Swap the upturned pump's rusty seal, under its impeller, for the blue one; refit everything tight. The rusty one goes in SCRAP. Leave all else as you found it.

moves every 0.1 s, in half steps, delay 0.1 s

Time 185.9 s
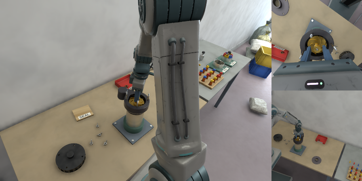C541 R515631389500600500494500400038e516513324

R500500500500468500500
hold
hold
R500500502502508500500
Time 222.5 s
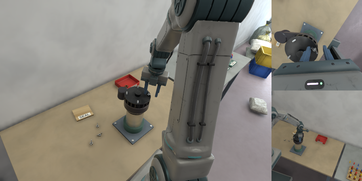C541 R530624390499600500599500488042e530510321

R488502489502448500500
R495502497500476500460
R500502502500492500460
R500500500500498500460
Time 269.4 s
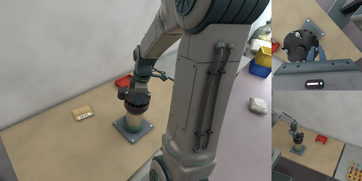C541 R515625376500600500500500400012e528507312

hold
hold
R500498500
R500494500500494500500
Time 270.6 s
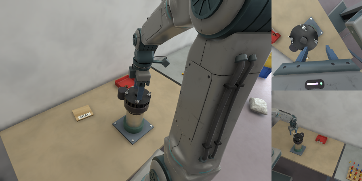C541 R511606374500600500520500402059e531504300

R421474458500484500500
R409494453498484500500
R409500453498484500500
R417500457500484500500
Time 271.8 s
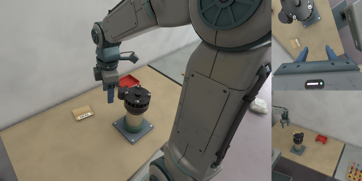C541 R484603360500600500537500407059e529504296

R500500502
hold
hold
hold
hold
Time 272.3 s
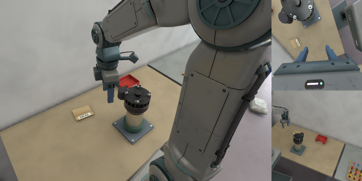C541 R484603361499600500537500407059e529504296

hold
hold
hold
hold
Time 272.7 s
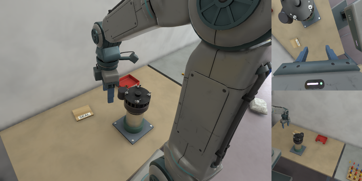C541 R484603361499600500537500407059e529504296

hold
hold
hold
hold
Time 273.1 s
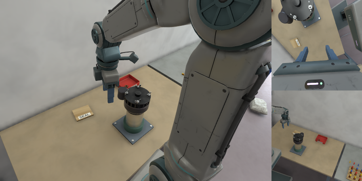C541 R484603361499600500537500407059e529504296

done
